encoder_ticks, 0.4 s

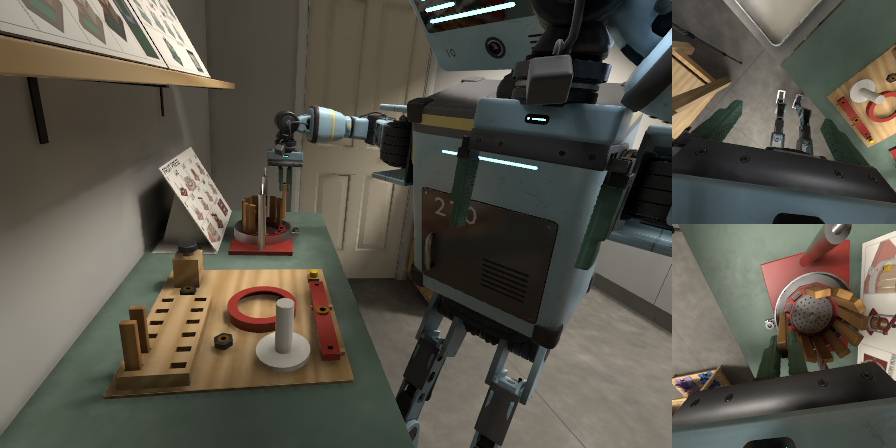R joints 106 136 -89 109 -88 91 -82, 76 -666 199, 1 2 -100, 82 -58 0, 11. L joints 116 36 -67 108 108 -114 78, 402 159 384, 0 0 -100, 0 -100 0, 110. Torso joints 479. Base. Camera 760 266 494, -67 -66 -34, -72 69 8
3256,3598,1038,3292,1042,3085,1118,11,3368,2454,1281,3277,3272,752,2931,110,479,0,0,2048

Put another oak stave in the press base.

3266,3591,984,3234,1016,3043,1066,0,3368,2454,1281,3277,3272,752,2931,110,479,0,0,2048
